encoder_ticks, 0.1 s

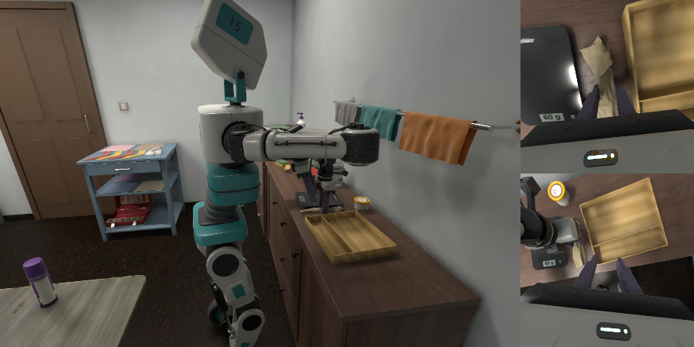R joints 95 42 -96 144 -109 89 -48, 337 -135 172, 33 1 -94, -46 -87 -17, 46. L joints 71 6 -91 77 -108 83 65, 450 -24 16, 0 0 -100, -14 -99 0, 34. Torso joints 396. Base. Camera -86 -929 588, 24 91 -35, 97 -26 -2
3134,2526,950,3686,808,3058,1503,46,2852,2116,1013,2927,816,2991,2785,34,396,0,0,2048

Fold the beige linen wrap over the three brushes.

3134,2526,951,3686,809,3058,1503,46,2850,2117,1011,2927,814,2989,2785,27,396,0,0,2048
